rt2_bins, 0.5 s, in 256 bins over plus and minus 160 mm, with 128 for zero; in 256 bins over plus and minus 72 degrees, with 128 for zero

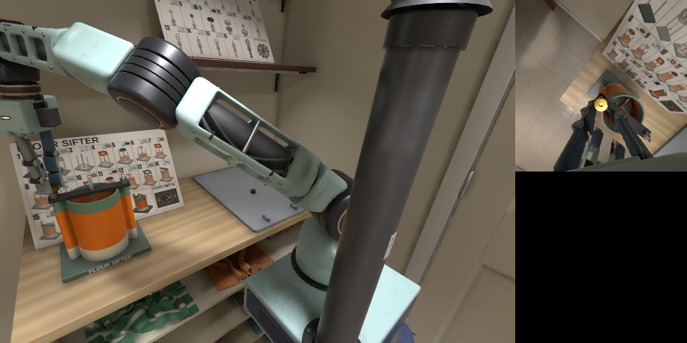R 491 422 237, 0 0 -100, 80 -59 0, 25. Base. Camera -167 374 499, 70 -59 -40, -63 -78 6

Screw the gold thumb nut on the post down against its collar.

0 128 128 128 128 128 168 186 128 128 128
